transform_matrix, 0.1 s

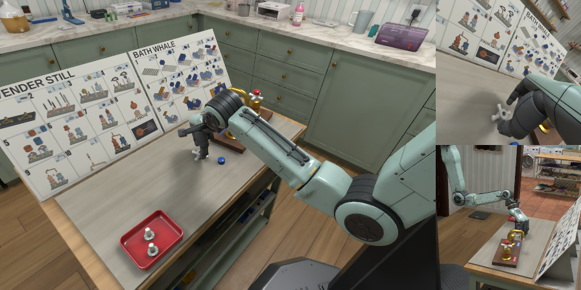R 367 -460 49, 0 -5 -100, 12 -99 5, 25, tips 19 25 149, 20 87 150, 8 52 89, -13 48 80. Base. Camera 466 115 561, -20 -73 -65, -97 23 4
matrix: 0.993 0.116 0.000 0.367 0.115 -0.992 -0.048 -0.460 -0.005 0.047 -0.999 0.049; gripper: 0.025; thumb: 0.019 0.025 0.149; index: 0.020 0.087 0.150; middle: 0.008 0.052 0.089; ring: -0.013 0.048 0.080
base: 0.000 0.000 0.000

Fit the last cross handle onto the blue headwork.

matrix: 0.993 0.120 0.006 0.367 0.120 -0.991 -0.051 -0.460 0.000 0.052 -0.999 0.035; gripper: 0.019; thumb: 0.019 0.029 0.149; index: 0.020 0.081 0.150
